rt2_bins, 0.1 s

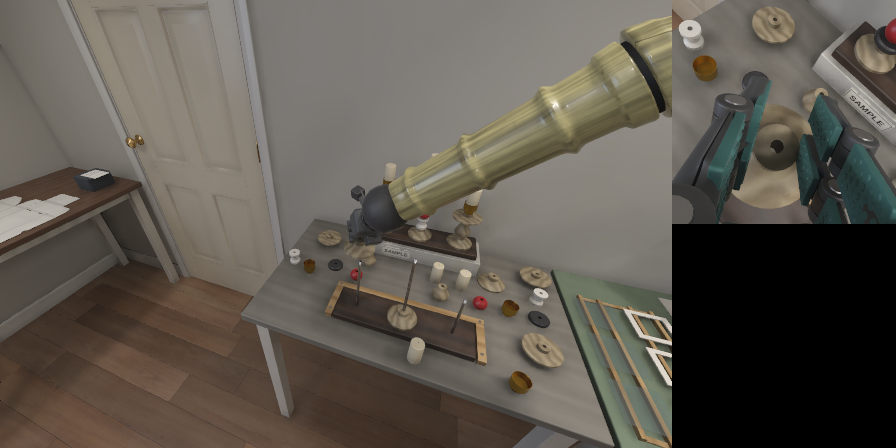R 707 91 265, 63 27 -73, 40 -92 0, 30. Base. Camera 137 21 695, 79 19 -58, 23 -97 0

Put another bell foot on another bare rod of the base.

0 120 126 127 128 128 128 255 128 128 128
